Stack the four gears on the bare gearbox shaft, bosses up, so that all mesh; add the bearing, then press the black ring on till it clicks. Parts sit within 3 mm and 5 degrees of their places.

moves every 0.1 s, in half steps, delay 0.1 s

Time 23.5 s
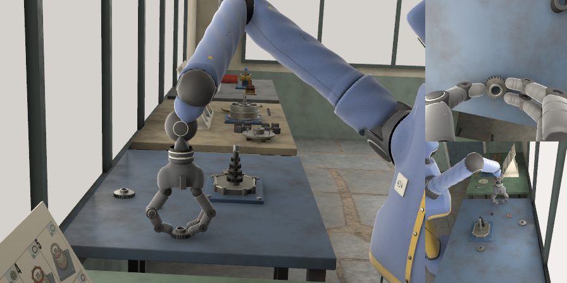C513 R485638606502600500599498516034t500470659i515526661m485526661e520502696

R503486497e498512511
R502492499
hold
hold
hold
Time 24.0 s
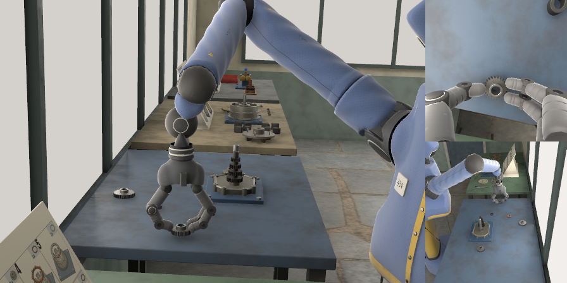C513 R485637606502600500599498516034t500470659i515526661m485526661e520504698

hold
R503484501
R505468507
R513454527
R521446550500498500500
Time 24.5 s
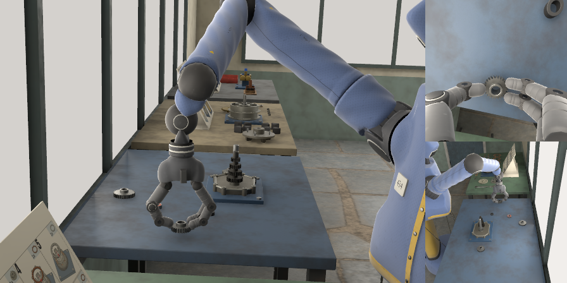C513 R485635607502600500599498516034t500470659i515526661m485526661e522502699

R529444568
R531448580e563502581
R534452588502498499500e565512584
R532456588e568516583
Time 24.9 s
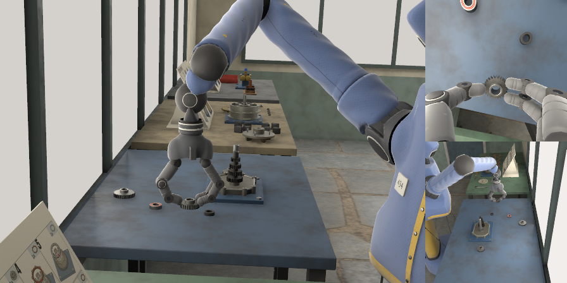C513 R489624619501600500599499517034t500470659i515526661m485526661e535500714

R535460590e571520580
R535462591502498499500e573526577
R535464591e572530575
R535466591504498499500e569536572
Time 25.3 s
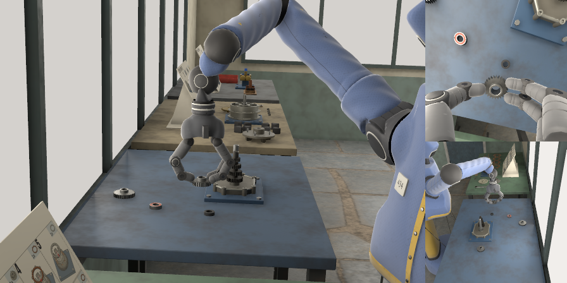C513 R497614641501600499598499518034t500470659i515526661m485526661e551504733

R533470586504498499500e561542564
R531472580e560540556
R528476573504498499500e563518542
R527478565e567496528
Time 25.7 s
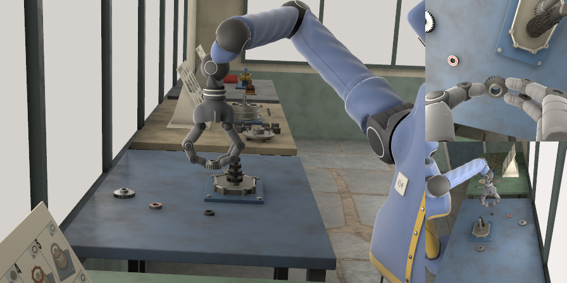C513 R504608660501600499598499520034t500470659i515526661m485526661e566513748

R525480559e565486520
R523480560e567484517
R524482562e570484514
R524482562502498499500e569486512
